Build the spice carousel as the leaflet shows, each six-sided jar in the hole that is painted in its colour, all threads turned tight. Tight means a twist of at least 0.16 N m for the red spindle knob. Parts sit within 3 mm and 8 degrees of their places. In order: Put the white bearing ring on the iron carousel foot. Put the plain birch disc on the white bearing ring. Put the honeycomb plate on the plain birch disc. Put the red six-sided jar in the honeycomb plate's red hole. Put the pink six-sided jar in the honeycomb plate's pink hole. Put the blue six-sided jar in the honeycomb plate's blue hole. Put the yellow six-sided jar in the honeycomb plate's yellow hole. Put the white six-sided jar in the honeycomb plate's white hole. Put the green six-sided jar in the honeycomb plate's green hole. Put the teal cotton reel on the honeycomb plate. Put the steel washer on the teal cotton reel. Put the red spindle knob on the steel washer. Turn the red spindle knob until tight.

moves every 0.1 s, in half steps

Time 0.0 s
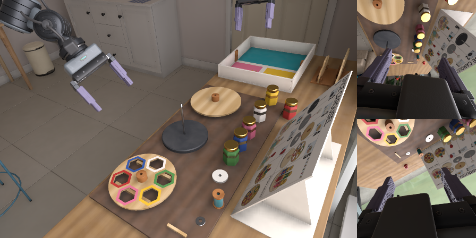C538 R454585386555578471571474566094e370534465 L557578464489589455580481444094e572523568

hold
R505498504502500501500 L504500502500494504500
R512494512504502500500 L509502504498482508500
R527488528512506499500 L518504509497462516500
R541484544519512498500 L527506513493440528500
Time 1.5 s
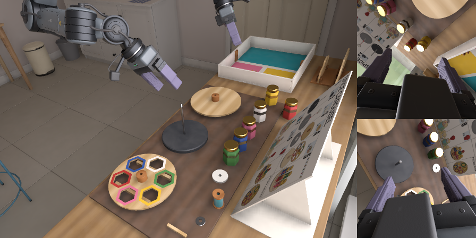C538 R487598415555583500556463426094e388549458 L548600487529584453512546588094e540541601

R525538527550574506500e547526540 L467530588488414545500
R519534531547576513500e549522545 L479522592487414547500
R510524531538574518500e545516550 L488516592486416549500
R502514529526568521500e539512554 L497512591485416550500
R495506524516552518500 L503508592487418551500
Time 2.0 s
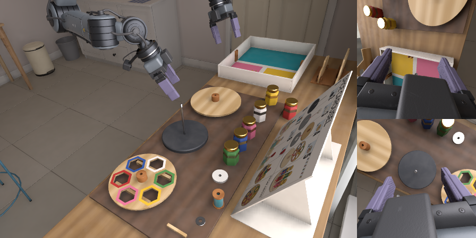C538 R490605423542591496496498400094e401554471 L544605513522590463427540555094e521537618

R494500517509534513500 L505504593490420550500
R496498509505518509500 L507504588490422549500
L510502582490426549500
R500502500500502500500 L509500566492440540500
L506500545494460526500
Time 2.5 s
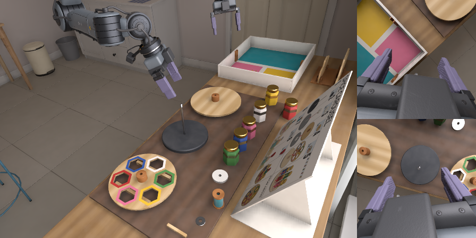C538 R489605425537593494483500401094e404555476 L546605534507593464400505493094e513527629

R498500499 L502502523498478514500
L503500508499492506500
L503500499
hold
hold
hold
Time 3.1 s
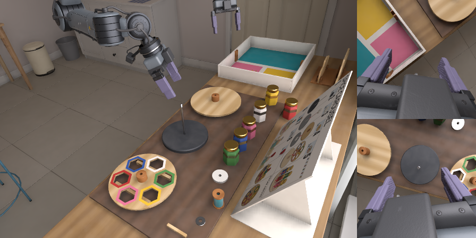C538 R489605424537593494483500401094e404555476 L546605536505593463401500487094e513526630

hold
B504494500
B510484500
B516472500
B522462500
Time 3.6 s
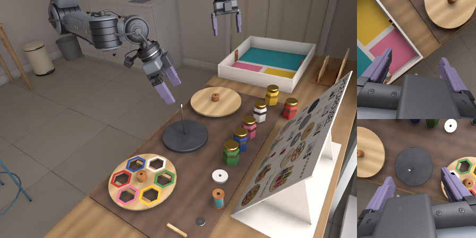C538 R489605415537593494483500401094e403554468 L546605526505593463401500487094e513526622

B527455500
B530450499
B532448499
B532448500
B530451500
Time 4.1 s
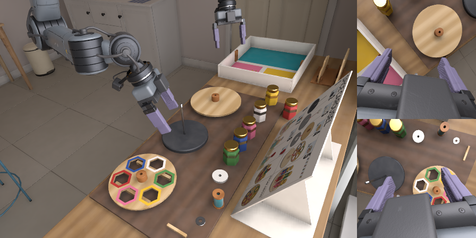C538 R487605382537593494483500401094e401555437 L544605493505593463401500487094e511526590

B527455500
B522463500
B516472500
B510483500
hold
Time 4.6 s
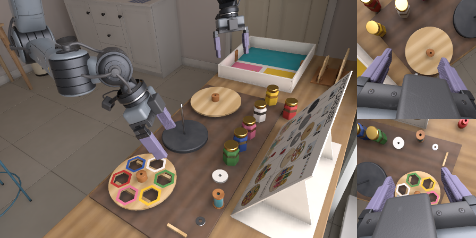C538 R485605363537593494483500401094e400555415 L543605474505593463401500487094e510526569

hold
hold
hold
hold
hold
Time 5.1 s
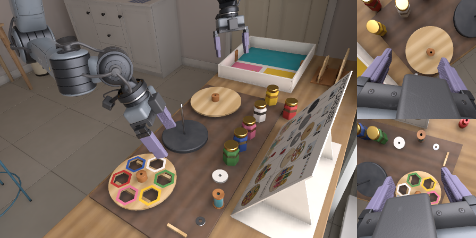C538 R485605364537593494483500401094e400555415 L543605475505593463401500487094e510526569

hold
R500506500e500506500 L500506500
R500520500e500520500 L500520500e500520500
R500536500e500534500 L500534500e500534500
R500542500e498540499 L500542500e500542500
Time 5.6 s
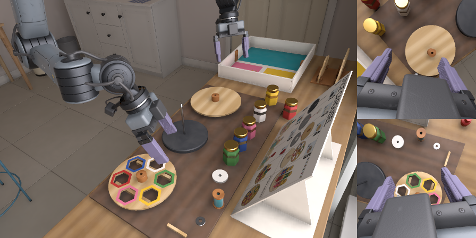C538 R486611363537593494483500401094e400559415 L543611475505593463401500487094e510530569

R500538500e502542501 L500538500e502540501
R500524500e504530502 L500524500e502526501
hold
hold
hold
